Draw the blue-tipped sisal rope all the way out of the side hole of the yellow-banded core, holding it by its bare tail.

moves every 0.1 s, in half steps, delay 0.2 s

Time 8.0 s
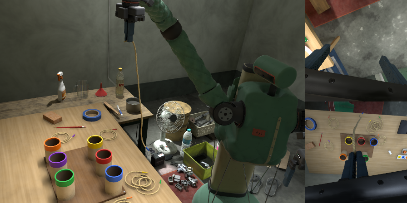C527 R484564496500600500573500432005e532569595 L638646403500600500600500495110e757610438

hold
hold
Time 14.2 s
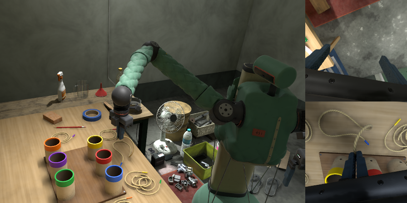C527 R480682496500600500573500432005e508608617 L638646403500600500600500495110e757610438

R501606510
R502584508
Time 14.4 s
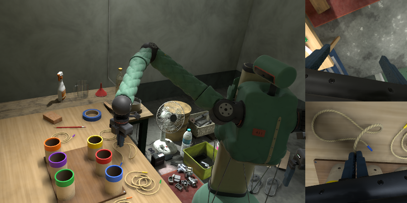C527 R480693497500600500573500432005e506610616 L638646403500600500600500495110e757610438

R502556506
R499526504
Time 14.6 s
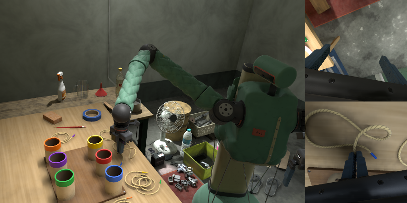C527 R480704498500600500573500432005e505612616 L638646403500600500600500495110e757610438

hold
hold
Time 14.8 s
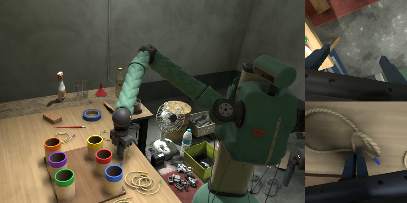C527 R481708499500600500573500432005e504613615 L638646403500600500600500495110e757610438

R499502498
hold
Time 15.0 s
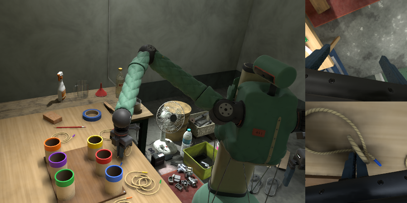C527 R480708499500600500573500432005e504613615 L638646403500600500600500495110e757610438

hold
hold
